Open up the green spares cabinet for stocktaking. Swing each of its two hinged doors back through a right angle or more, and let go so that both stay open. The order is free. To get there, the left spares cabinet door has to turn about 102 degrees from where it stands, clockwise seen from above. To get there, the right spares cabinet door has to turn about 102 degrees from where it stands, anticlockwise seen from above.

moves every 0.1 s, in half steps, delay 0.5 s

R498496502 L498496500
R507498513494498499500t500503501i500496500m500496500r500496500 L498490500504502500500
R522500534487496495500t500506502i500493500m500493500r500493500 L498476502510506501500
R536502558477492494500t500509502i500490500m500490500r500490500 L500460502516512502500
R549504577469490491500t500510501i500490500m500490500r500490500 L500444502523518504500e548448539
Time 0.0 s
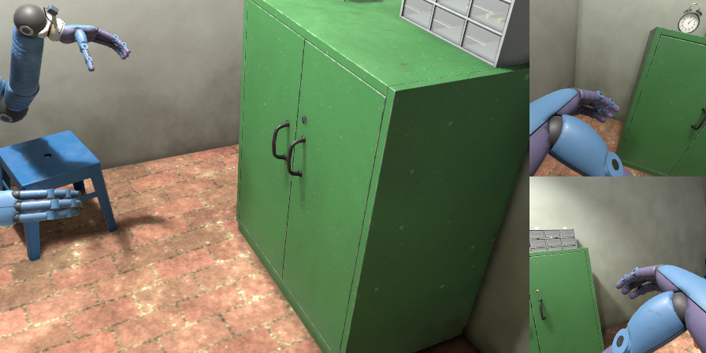C533 R404675485560542568579457457116t515473639i523611642m506611642r489611637e264746475 L395671654572556458447505416116t515527639i523389642m506389642r489389637e293741710

R558506588465488490500t500509503i500490500m500489500r500489500 L500438500528520503500e555436546
R560506592465488490500t500509501i500490500m500489500r500489500 L500434500528522503500e557434544
R558508590465488490500t500511500i500489500m500489500r500489500 L500436500528522503500e554434538
R558506590464486488500t500512500i500489500m500490500r500490500 L500434500528522503500e552432535
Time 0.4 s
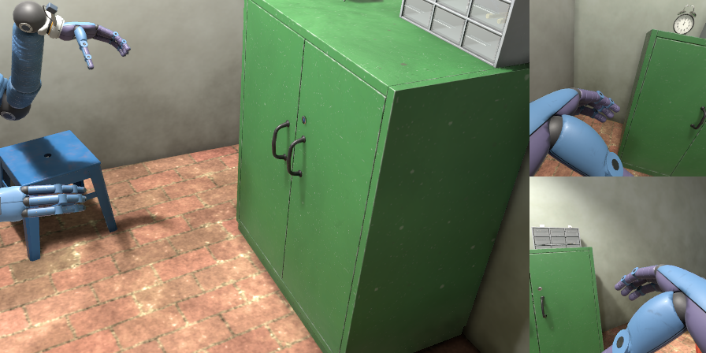C533 R409677492559546566579451464109t515479641i523603642m506604642r489604637e268745473 L395667654569559459443510419116t515527639i523389642m506389642r489389637e297738712

R558506590464486488500t500504500i500489500m500490500r500490500 L498434500528520503500e548430531
R558508590466486488500t500503500i500490500m500489500r500490500 L498436500528520503500e545428529
R558508590466486488500t500504498i500490500m500489500r500489500 L500436498528522503500e543428528
R560508590466486486500t500507499i500490500m500490500r500490500 L500436498528522503500e541428524
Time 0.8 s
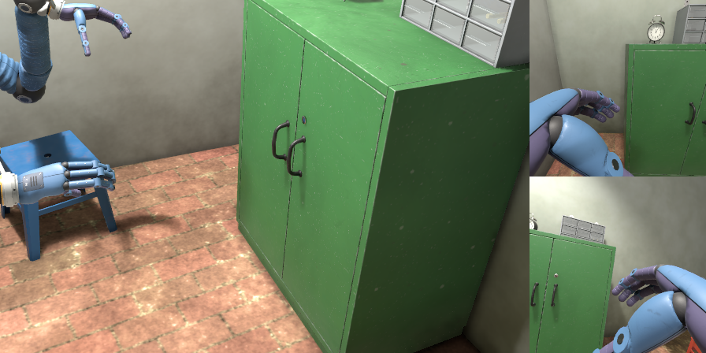C533 R423680512557560556577438488078t515495642i523588642m506588642r490588637e280741469 L395654653560571463429526434116t515527639i523389642m506389642r489388637e309723722

R560508590466486486500t500506501i500495500m500495500r500495500 L500434498528520503500e539426522
R558510590466486486500t500507501i500496500m500497500r500497500 L500434500528520503500
R558510588466486486500t500509501e581476519 L498436500526520503500
R560510588468486485500t500510501i500499500 L498438498526522503500
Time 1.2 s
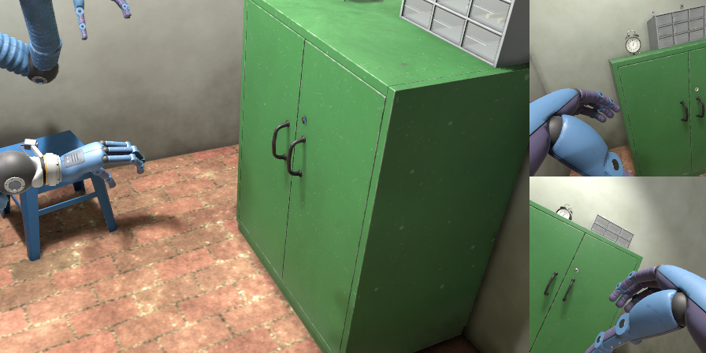C533 R434683529557567547572432510063t515498643i523576642m506576642r490577637e295735466 L395643654554578470421535450116t515527639i523389642m506389642r489388637e320707728

R560510588468484485500t500507501i500495499m500497499 L500436498528522503500
R560510588468484483500t500499500i500501500m500499500 L498436498528520503500e523416524
R560512586468484483500t500501500i500501500 L498440498526520501500e510406539
R560512586468484483500 L498446498522518502500e504418536
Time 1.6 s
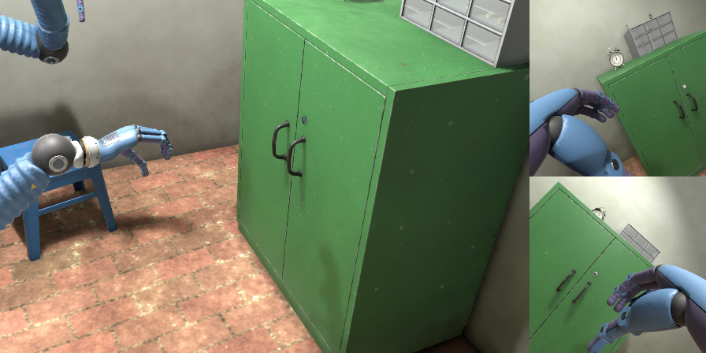C533 R448686547560572536563430535048t515507644i523569642m506570642r490570637e312729468 L395630654548585480414542471116t515527639i523389642m506389642r489388637e328690732

R560512586468484483500m500501500 L498456500518514502500e502438522
R559512584470482483500 L498468498512510501500e500454518
R559516582470482483500 L498482500508506501500e496474517
R561518582470482483500
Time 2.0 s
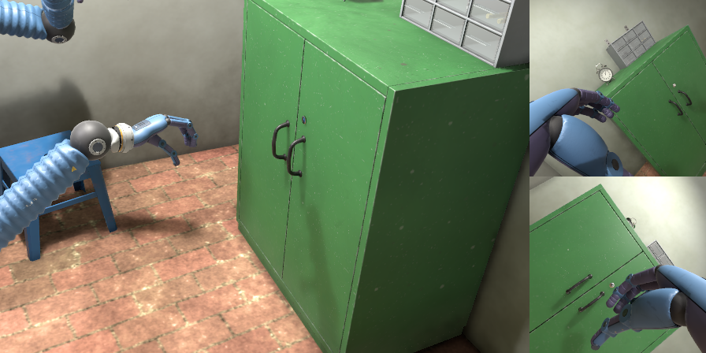C533 R461690565565572525550435557042t515511644i523568642m506568642r490570637e329723474 L395618653544589491410544494116t515527639i523389642m506389642r489388637e333671738

R563514582470482483500 L496492500
R563518580470482483500
R565520578472482481500
R564520576472482481500
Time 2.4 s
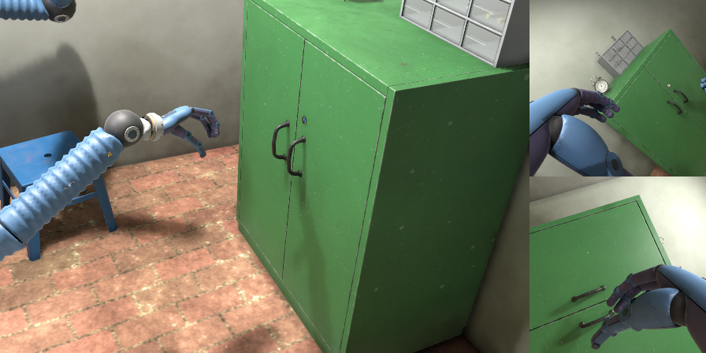C533 R475695582571569517534446577041t515513645i523569642m506569642r490570637e344716482 L395612654542591498409542506116t515527639i523389642m506389642r489388637e334660742

R563522566472482483500e557460560
R560522556476482484500e550462557
R553522541480486486500
R541516528485488490500
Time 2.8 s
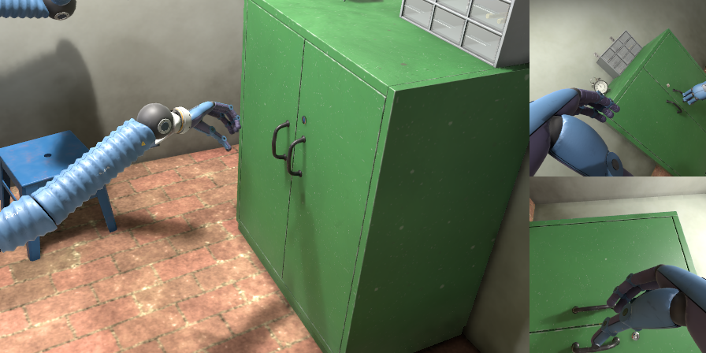C533 R489699599577562512517461591041t515513645i523569642m506569642r490570637e358707493 L395611654542591498409542506116t515527639i523389642m506389642r489388637e334659742

R526510515489492493500
hold
R500498502
hold
